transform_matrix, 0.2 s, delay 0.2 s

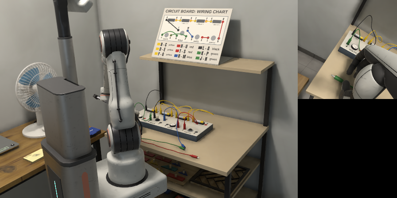R 314 409 774, -3 14 -99, 97 23 1, 8, tips 25 46 155, 25 88 157, 9 62 105, -14 57 94, -30 56 84. Camera -537 -967 1519, 56 75 -34, 79 -61 -5
matrix: -0.226 0.974 -0.027 0.314 0.964 0.227 0.139 0.409 0.142 0.005 -0.990 0.774; gripper: 0.008; thumb: 0.025 0.046 0.155; index: 0.025 0.088 0.157; middle: 0.009 0.062 0.105; ring: -0.014 0.057 0.094; little: -0.030 0.056 0.084

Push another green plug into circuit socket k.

matrix: -0.192 0.980 -0.054 0.311 0.947 0.199 0.251 0.420 0.257 -0.003 -0.966 0.750; thumb: 0.024 0.045 0.155; middle: 0.009 0.062 0.106; ring: -0.014 0.058 0.094
